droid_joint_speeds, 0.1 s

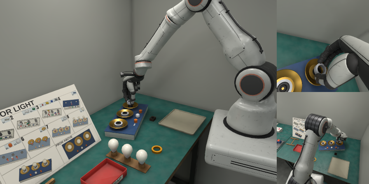R joints 19 35 105 -72 15 81, 675 -240 83, 0 1 -100, 76 -64 -1, 33, tips 21 39 177, 34 91 178, 9 93 178, -14 61 79, -31 60 72. Torso joints 576. Base. Camera 151 775 594, 39 -84 -37, -91 -41 -1

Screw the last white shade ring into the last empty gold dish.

[-0.02, 0.09, 0.00, -0.40, -0.02, 0.43, 0.87, 0.000, 0.000, 0.000, 0.000, 0.000, 0.000, 0.000, 0.000, 0.000, 0.000, 0.000, 0.000, 0.000, 0.000, 0.000, 0.000, 0.000, 0.000, 0.00]
